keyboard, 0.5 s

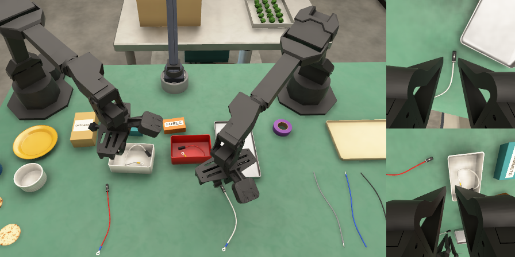R -180 617 417, -2 100 2, 9 -2 100, 14. L 85 698 365, 0 100 -1, 92 0 40, 23. Camera 736, 1 78 62, 100 -1 0

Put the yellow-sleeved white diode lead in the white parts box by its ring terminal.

R> d29 f45 w29 k1 e1 l1 L> x1
